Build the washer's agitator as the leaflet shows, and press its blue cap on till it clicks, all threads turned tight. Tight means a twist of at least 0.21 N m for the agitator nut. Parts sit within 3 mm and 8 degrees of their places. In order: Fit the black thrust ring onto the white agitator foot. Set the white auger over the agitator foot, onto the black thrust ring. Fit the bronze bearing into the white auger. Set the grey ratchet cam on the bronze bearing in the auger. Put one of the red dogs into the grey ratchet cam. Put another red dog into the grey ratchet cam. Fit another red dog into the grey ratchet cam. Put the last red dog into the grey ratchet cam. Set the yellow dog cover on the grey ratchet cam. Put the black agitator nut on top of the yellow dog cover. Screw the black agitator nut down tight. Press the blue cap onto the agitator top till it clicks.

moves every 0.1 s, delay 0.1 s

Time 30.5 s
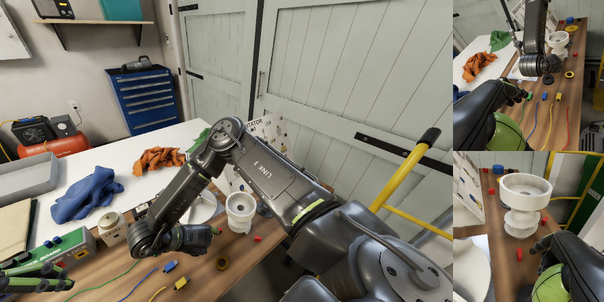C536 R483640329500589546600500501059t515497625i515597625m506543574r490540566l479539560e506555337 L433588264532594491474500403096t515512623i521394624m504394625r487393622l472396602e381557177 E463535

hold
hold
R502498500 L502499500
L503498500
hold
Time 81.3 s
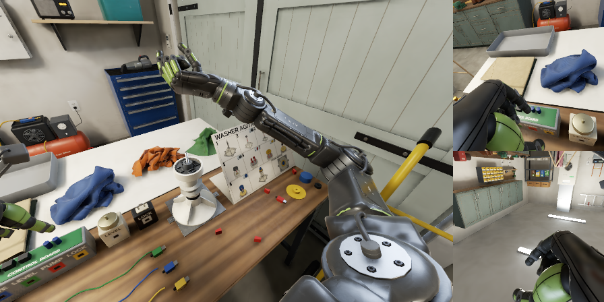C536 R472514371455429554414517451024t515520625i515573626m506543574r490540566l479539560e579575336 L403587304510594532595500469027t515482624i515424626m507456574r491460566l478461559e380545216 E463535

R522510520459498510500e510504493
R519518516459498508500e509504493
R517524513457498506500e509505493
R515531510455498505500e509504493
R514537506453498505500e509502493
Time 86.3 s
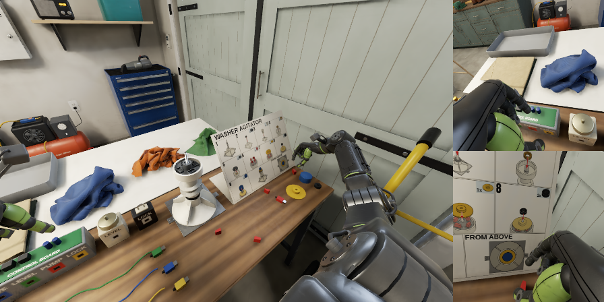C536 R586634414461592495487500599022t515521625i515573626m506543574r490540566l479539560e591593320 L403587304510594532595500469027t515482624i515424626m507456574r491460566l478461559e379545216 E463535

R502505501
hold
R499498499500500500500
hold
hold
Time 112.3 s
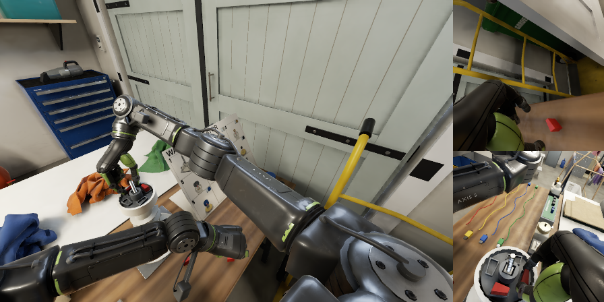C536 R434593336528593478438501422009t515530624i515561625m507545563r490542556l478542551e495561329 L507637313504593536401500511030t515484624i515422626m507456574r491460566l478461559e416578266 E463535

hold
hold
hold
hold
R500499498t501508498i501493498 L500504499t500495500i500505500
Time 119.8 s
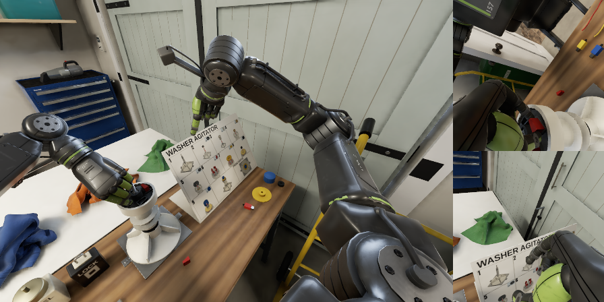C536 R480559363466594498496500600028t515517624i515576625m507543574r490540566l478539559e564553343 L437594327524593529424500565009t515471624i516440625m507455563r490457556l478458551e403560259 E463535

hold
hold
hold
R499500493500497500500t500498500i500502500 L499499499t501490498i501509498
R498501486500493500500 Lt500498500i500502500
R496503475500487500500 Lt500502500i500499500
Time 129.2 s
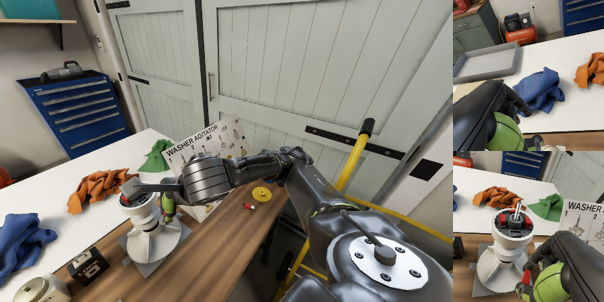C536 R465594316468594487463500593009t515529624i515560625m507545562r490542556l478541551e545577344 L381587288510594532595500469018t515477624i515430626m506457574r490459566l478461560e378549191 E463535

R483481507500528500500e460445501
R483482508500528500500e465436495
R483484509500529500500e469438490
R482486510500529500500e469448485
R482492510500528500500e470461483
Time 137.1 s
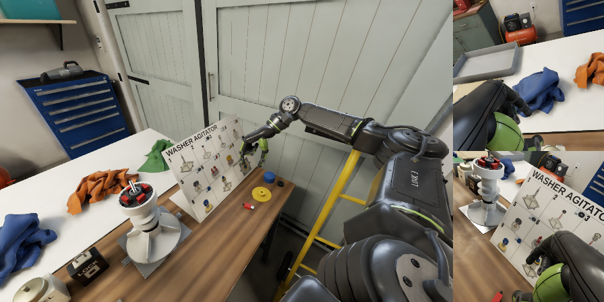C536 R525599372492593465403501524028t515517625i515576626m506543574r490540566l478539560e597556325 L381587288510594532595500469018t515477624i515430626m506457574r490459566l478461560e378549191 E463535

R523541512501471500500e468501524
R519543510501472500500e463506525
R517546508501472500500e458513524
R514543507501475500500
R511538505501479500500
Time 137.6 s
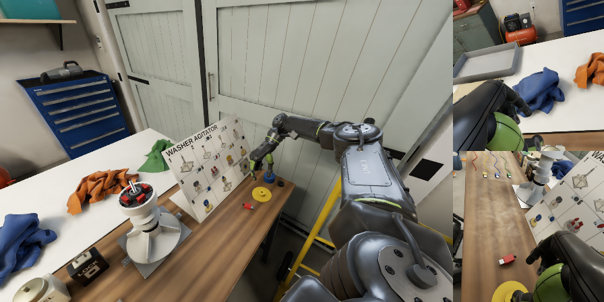C536 R538625379510594467405499468028t515517625i515576626m506543574r490540566l478539560e580558337 L381587288510594532595500469018t515477624i515430626m506457574r490459566l478461560e378548191 E463535

R507530502502485500500
R504520501502491500500
R503511500501495499500
hold
hold
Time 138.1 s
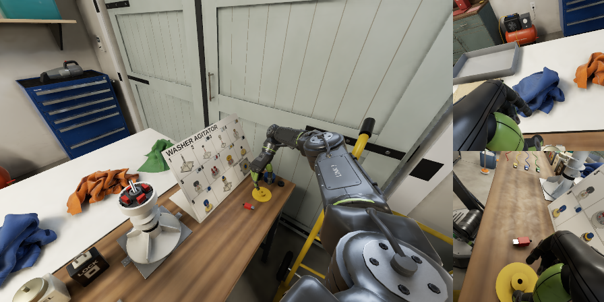C536 R541637380517594471414500450028t515517624i515576626m506543574r490540566l478539560e567567342 L381587288510594532595500469018t515477624i515430626m506457574r490459566l478461560e378548191 E463535

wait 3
R499498498
hold
R500498499
hold
hold
R499504498t500498500i500502500
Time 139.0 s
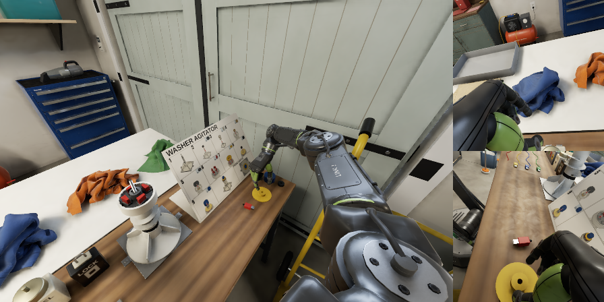C536 R541637380517594471413500450028t515517625i515576626m506543574r490540566l478539560e567567342 L381587288510594532595500469018t515477624i515430626m506457574r490459566l478461560e378548191 E463535

R499510498500500501500
R499516498
R500519498
R500517498500501500500
R500511499
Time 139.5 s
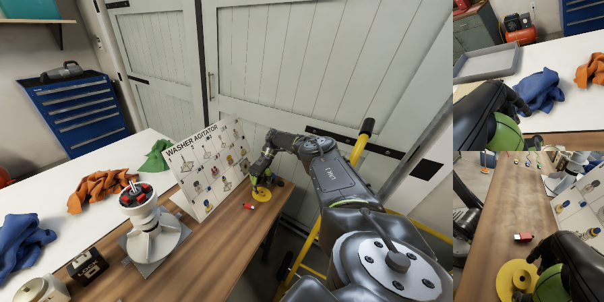C536 R541644380516594471413499450030t515516624i515578626m506543574r490540566l478539560e564572342 L381587288510594532595500469018t515477624i515430626m506457574r490459566l478461560e378548191 E463535

R500505499
hold
hold
hold
R501500498500499500500t500505500i500495500
hold
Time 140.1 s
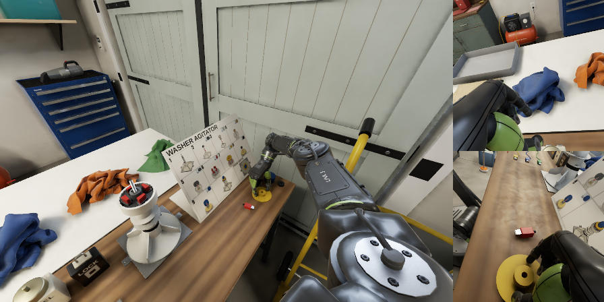C536 R541647380516594471413499451030t515516624i515578626m506543574r490540566l478539560e562574342 L381587288510594532595500469018t515477624i515430626m506457574r490459566l478461560e378548191 E463535

R501500498t500505500i500495500
Rt499505500i500494500
Rt499505500i500494500
Rt499505500i500494500
Rt499505500i500498500
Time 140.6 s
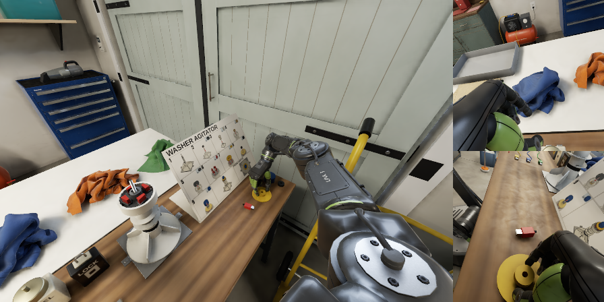C536 R541647380516594471413499450022t516521625i515571626m506543574r490540566l478539560e562574343 L381587288510594532595500469018t515477624i515430626m506457574r490459566l478461560e378549191 E463535

Rt499506500
Rt499506499
Rt499506499
Rt499506499
R501500498t500504499i500493498
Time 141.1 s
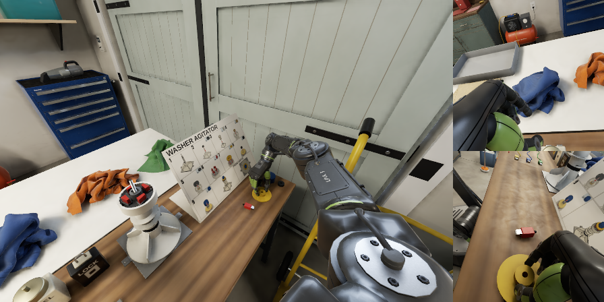C536 R541647380516594471413499450016t515526625i515570626m506543574r490540566l478539560e562574343 L381587288510594532595500469018t515477624i515430626m506457574r490459566l478461560e378549191 E463535

R501494498t501510498i502486497m500500498r500500498l501501498
R501486498500501500500t501516495i502480494m500500497r500500497
R499473496500504500500t501515496i502484496m500500497l501500497
R497462493500507500500t501510498i501490498m500500497r500500497l501500498
R494453489500511500500t500508498i501492498m500500497r500500497l500500498
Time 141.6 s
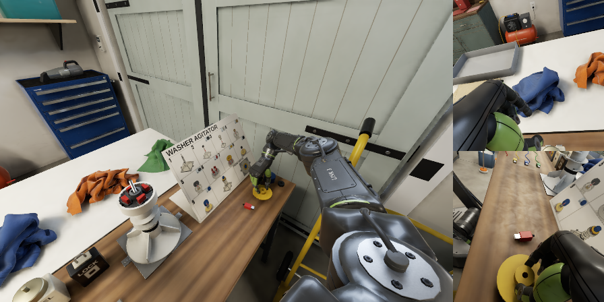C536 R541641379516594470412499452014t515527624i515568625m506543571r491540563l479540557e567570341 L381587288510594532595500469018t515477624i515430626m506457574r490459566l478461560e378548190 E463535

R491449485500514500500m500500497l500500498
R488447482500515500500m500500497r500500497l500500498
R486447479500516500500t501508498m500500497l500501498
R485448477499516500500
R485449477499516501500m500501498r499501498l500501498
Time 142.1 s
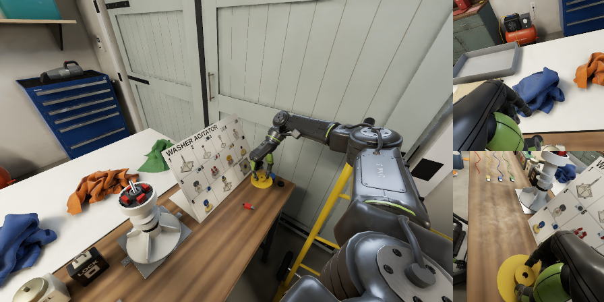C536 R536618373510594468404500472014t515527624i515568625m506543567r491540560l479540554e588558332 L381587288510594532595500469018t515477624i515430626m506457574r490459566l478461560e378548191 E463535

R484450477500516501500
R482451476500516500500m500501499
R480452475499516500500t501510498i502490498m500501499r500501499l500501499
R478453475499516500500t501512497i502489497
R474457474499516500500t501514497i502487497r500501499
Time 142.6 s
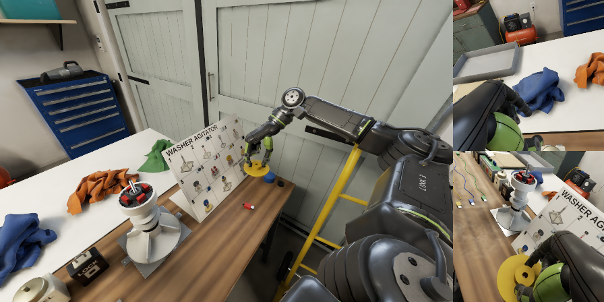C536 R526590360499594467400500504015t516526624i515568625m506545564r490541557l478541552e600556323 L381587288510594532595500469018t515477624i515430626m506457574r490459566l478461560e378549191 E463535

R469461473499516500500t501516496i502485496m500500499r500501499
R465466472499516500500t501517495i502484496
R461471472500516500500t501517495i502483495r500501499e492489505
R457479472500516501500
R454485473500516501500t501514496i503485496
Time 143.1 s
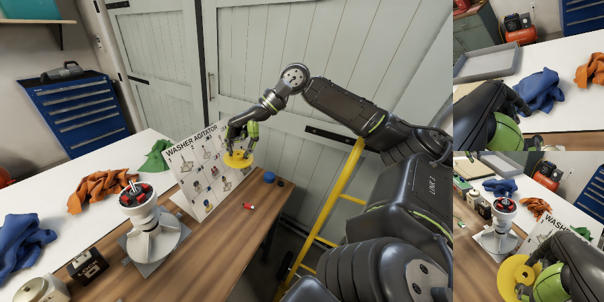C536 R511572348491594468405501530014t516527624i515568625m506545563r490542556l478542551e599553323 L381587288510594532595500469018t515477624i515430626m506457574r490459566l478461560e378549191 E463535

R452492474499516500500t500513497i502487497
R450496477499516500500t500507498i501492498
R448499480500516501500
R447502483500516501500t500509498i501491498e458472519
R447503487500517501500t501511498i502489498e451470517
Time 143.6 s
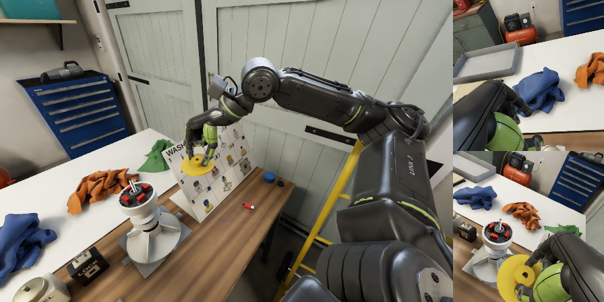C536 R483567335482595473419501558015t515526624i515568625m506545563r490543556l478542551e585543333 L381587288510594532595500469018t515477624i515430626m506457574r490459566l478461560e378548191 E463535

R447504491500517501500t501513497i502488497e445471514
R446507496500516501500t501515496i502486496
R448510501500516500500t501516496i502484496
R455513503499514500500t502518495i503483495
R463513504500512501500
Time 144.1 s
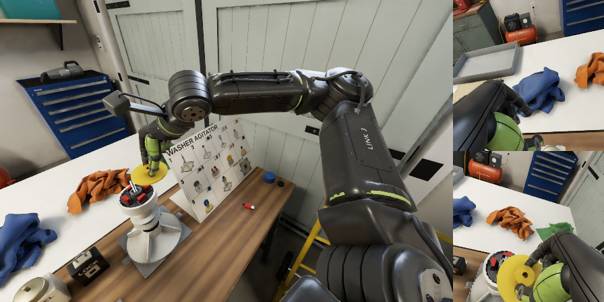C536 R456570331475595480437500577015t515527624i515568625m506545563r490543556l478542551e556529340 L381587288510594532595500469018t515477624i515430626m506457574r490459566l478461560e378548191 E463535

R476510503500508501500
R487508502500505501500
R496504502t501515496i501486496
R500501501t501510498i501491498
Rt501508498i501492498
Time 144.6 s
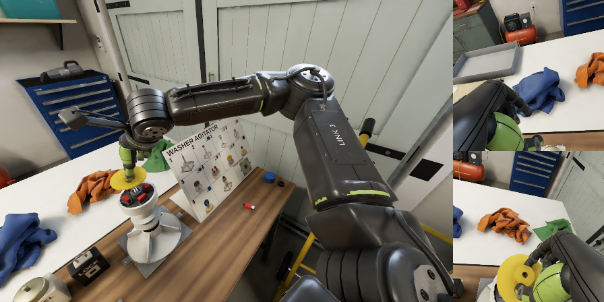C536 R441576333472595483450500587014t515527624i516568625m506545563r490543556l478542551e542529341 L381587288510594532595500469018t515477624i515430626m506457574r490459566l478461560e379548191 E463535

hold
Rm500500501r500500501
hold
R503499500
hold
hold
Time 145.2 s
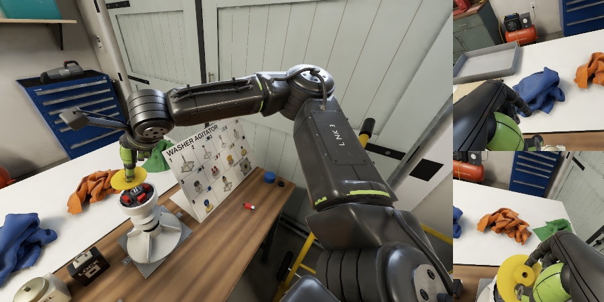C536 R441576333472594483450500587015t516527624i515568625m506545564r490543557l478542551e542529341 L381587288510594532595500469018t515477624i515430626m506457574r490459566l478461560e379548191 E463535

hold
R501500500500500499500
R501501499500500498500
R501502499500500498500
R501503499500500498500
R501504499
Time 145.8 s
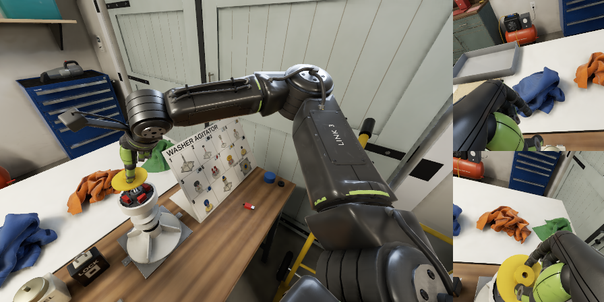C536 R441577333474595483450501587015t516527624i515568625m506545564r490543557l478542551e541529341 L381587288510594532595500469018t515477624i515430626m506457574r490459566l478461560e379548191 E463535

R501504499
R502504500
R502504500e498499499
R502504500
R501504499
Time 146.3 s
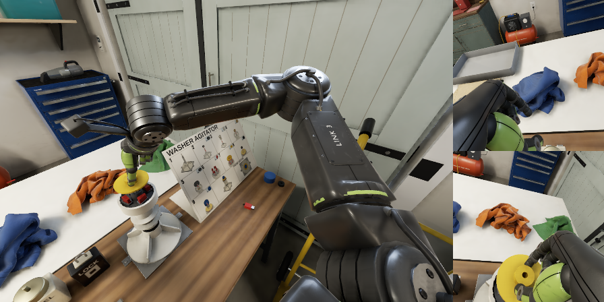C536 R441580333475595483450502587015t516527624i515568625m506545564r490543557l478542551e541529341 L381587288510594532595500469018t515477624i515430626m506457574r490459566l478461560e379548191 E463535

R501505499
R501505499
R501504500
R502504500
R502504500
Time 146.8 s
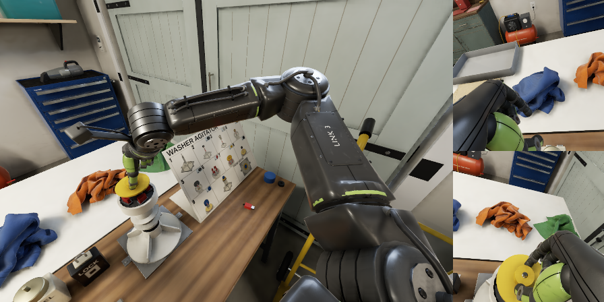C536 R441583333475595483450502587015t516527624i515568625m506545564r490543557l478542551e540530341 L381587288510594532595500469018t515477624i515430626m506457574r490459566l478461560e379548191 E463535

R501505499
R501505499
R501504500
R502504500
R502504500
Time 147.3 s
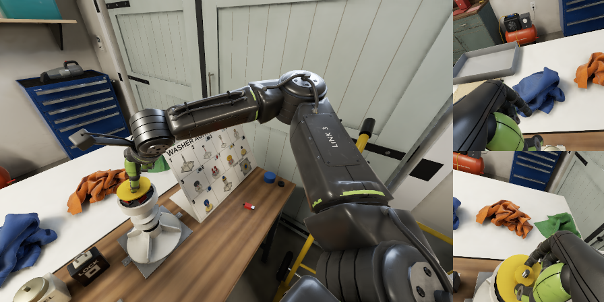C536 R441586333475595483450502587015t516527624i515568625m506545564r490543557l478542551e540532342 L381587288510594532595500469018t515477624i515430626m506457574r490459566l478461560e379548191 E463535

R501505500
R501505500
R501504499
R502502499
R502502499t501510498
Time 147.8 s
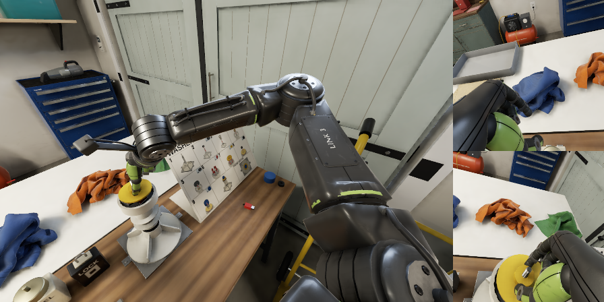C536 R441588333475595483450502587015t516526624i515568625m506545564r490543557l478542551e540533342 L381587288510594532595500469018t515477624i515430626m506457574r490459566l478461560e379548191 E463535

Rt501512497i501490498
Rt501513497i501488498m500500499r500500499
Rt501515496i501486497
Rt501516496i502484496
R502501500t500508498i501492498
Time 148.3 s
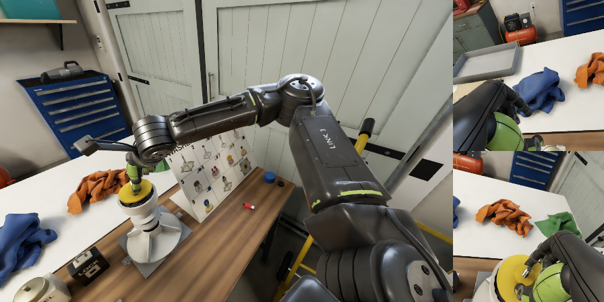C536 R441588333474595484450501587015t516527624i515568626m506545563r490543556l478542551e540533342 L381587288510594532595500469018t515477624i515430626m506457574r490459566l478461560e378549191 E463535

R502500500t500499500i501500500m500500501r500500501
R502499500t500498500i500503500
Rt500496500i500505500
R502496500500501500500t500490500i500511500m500499503r500499502l500499501
R503491500t499486500i500516500m500499506l501498505
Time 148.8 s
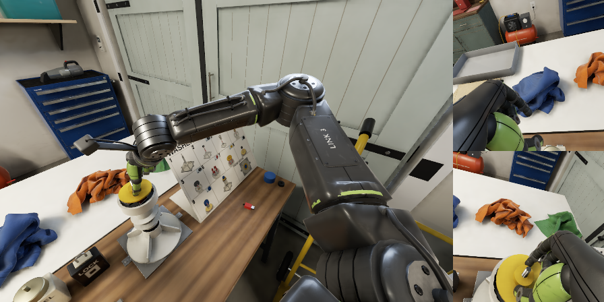C536 R442588333475595483450502587020t516523624i515571625m506545564r490543557l478542551e540533342 L381587288510594532595500469018t515477624i515430626m506457574r490459566l478461560e379548191 E463535

R508484503501503500500t499490500i500511500m500499507r500498506l500499504
R515480507501506499500i500503500m500500506l500499502e511488496
R525481511501509498500m500500504r500500504l501498503e518488496
R535487516501512498500i500498500m500500503r500500502e525494497
R542496520501514497500r500500502l500500503e530499498
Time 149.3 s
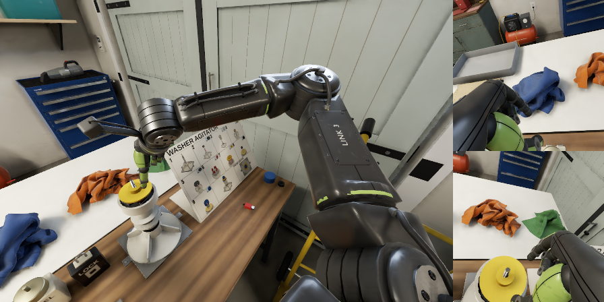C536 R449581337475596488460501592037t515511624i515583626m506544573r490541564l479539557e545529341 L381587288510594532595500469018t515477624i515430626m506457574r490459566l478461560e379549191 E463535

R547504522501516497500r500500502l500500501e532504498
R548510522501516497500l500500501e533507498
R548514522501516497500l500500501e532510497
R548515521500516496500e530511496
R548515521500516496500
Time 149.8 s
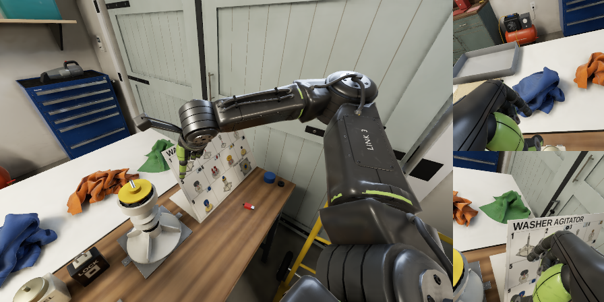C536 R471584348477597496485501599037t515511624i515582626m506543574r491541566l479539559e562531339 L381587288510594532595500469018t515477624i515430626m506457574r490459566l478461560e378549191 E463535

R548514521500516497500
R548515522500516497500
R547515522500516496500
R547515522500516496500e524514491
R547515522500516496500e524514490
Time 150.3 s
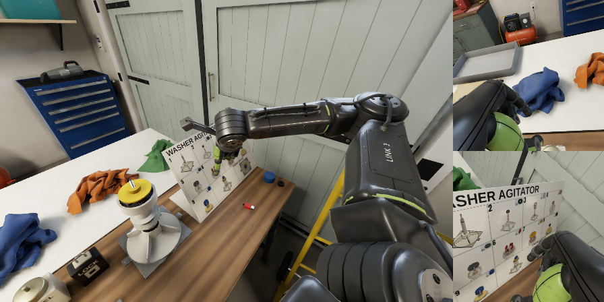C536 R499593362483599502518501598037t515511624i515582626m506543574r491541566l479539559e579540336 L381587288510594532595500469018t515477624i515430626m506457574r490459566l478461560e378548191 E463535

R547515521500516496500e524514489
R547516521499516497500e520515489
R546517522499516497500e519514489
R546519521499516497500
R545520521499516497500
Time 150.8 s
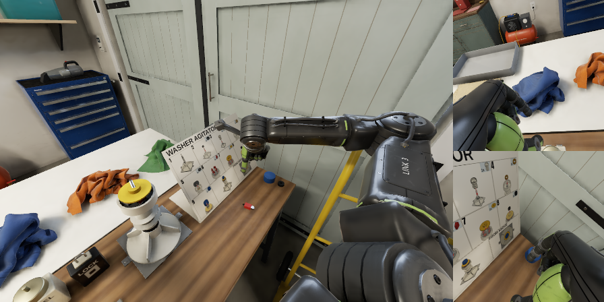C536 R522601373489599504543501590037t515511624i515582626m506543574r491541566l479539559e591548330 L381587288510594532595500469018t515477624i515430626m506457574r490459566l478461560e378549191 E463535

R544522521499516497500
R543525520499516497500
R542527519498516497500
R541529519498516497500
R539531518498516497500
